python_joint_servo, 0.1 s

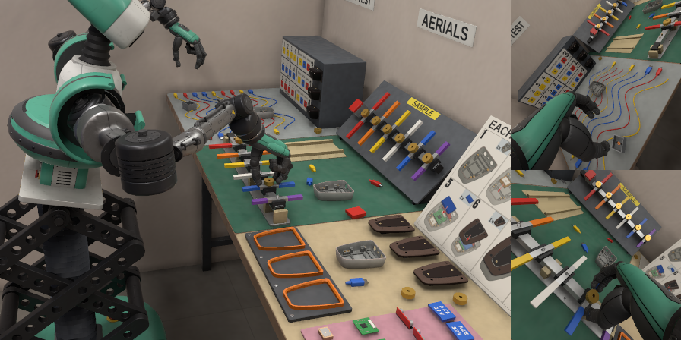R joints 137 80 -119 136 70 -63 49, 461 -222 75, -1 -1 -100, 98 21 -1, 34, tips 15 23 124, 23 72 125, 6 71 125, -10 40 61, -22 39 56. L joints 118 108 -80 105 109 -81 -27, 399 499 174, 0 1 -100, -90 43 0, 50, tips 15 -14 125, 24 -79 125, 7 -80 125, -10 -40 66, -21 -39 59. Torso joints 158. Base. Camera 64 -1384 670, 27 86 -42, 96 -28 4
right.servo_j([2.391, 1.402, -2.076, 2.370, 1.218, -1.103, 0.850])
right.gripper.move(0.034)
right.move_thumb(0.015, 0.023, 0.124)
right.move_index(0.023, 0.072, 0.125)
right.move_middle(0.006, 0.071, 0.125)
right.move_ring(-0.010, 0.040, 0.061)
right.move_little(-0.022, 0.039, 0.056)
left.servo_j([2.067, 1.891, -1.399, 1.825, 1.895, -1.419, -0.471])
left.gripper.move(0.050)
left.move_thumb(0.015, -0.014, 0.125)
left.move_index(0.024, -0.079, 0.125)
left.move_middle(0.007, -0.080, 0.125)
left.move_ring(-0.010, -0.040, 0.066)
left.move_little(-0.021, -0.039, 0.059)
torso.move(0.158)
base.move(0.000, 0.000, 0.000)

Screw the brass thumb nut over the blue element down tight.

right.servo_j([2.351, 1.455, -2.046, 2.264, 1.527, -0.947, 0.216])
right.move_thumb(0.014, 0.022, 0.124)
right.move_ring(-0.010, 0.040, 0.063)
right.move_little(-0.021, 0.039, 0.058)
left.servo_j([2.067, 1.891, -1.399, 1.825, 1.894, -1.418, -0.471])
left.move_little(-0.021, -0.039, 0.060)
